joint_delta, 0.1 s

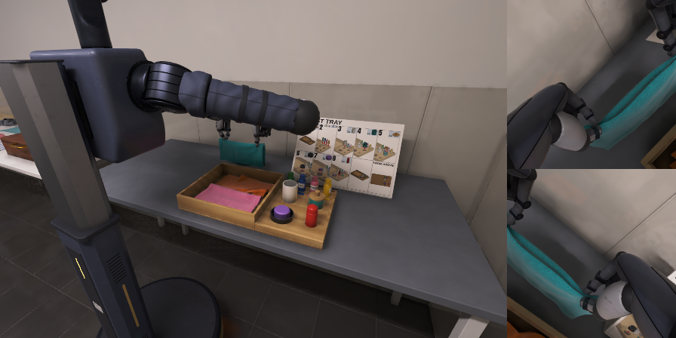R joints 63 59 -76 114 48 -57 51, 540 -212 171, 1 8 -100, 98 20 3, 0, tips 16 34 125, 18 52 126, 7 45 63, -10 43 56, -22 42 50. L joints 64 20 -77 102 33 -79 68, 541 -32 170, 1 -7 -100, -98 21 -3, 0, tips 16 -38 123, 16 -55 125, 6 -45 63, -10 -43 56, -22 -42 51. Torso joints 760. Base. Camera -369 -692 534, 79 44 -43, 48 -88 -2

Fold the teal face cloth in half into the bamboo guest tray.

R489548502489543554430500t501520492i502480491m500500501r500500500l500500500 L492443491476469467539500t501486494i502514494m500500500r500500500l500500500 B500500500
